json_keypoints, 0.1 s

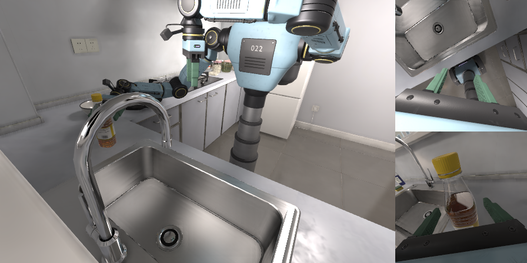R 549 -460 133, 84 44 -31, 46 -89 -1, 100. L 407 -105 316, 1 0 -100, -67 -74 -1, 62. Camera 904 251 460, -73 -48 -49, -56 83 3
{"right": {"points": [447.6, -512.2, 169.6, 521.4, -406.3, 133.0, 576.4, -513.0, 132.1]}, "left": {"points": [405.6, -105.4, 435.6, 379.3, -135.6, 315.2, 434.1, -74.6, 315.9]}}

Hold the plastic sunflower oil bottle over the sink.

{"right": {"points": [461.1, -504.9, 154.7, 535.3, -399.3, 117.9, 589.9, -506.2, 117.1]}}
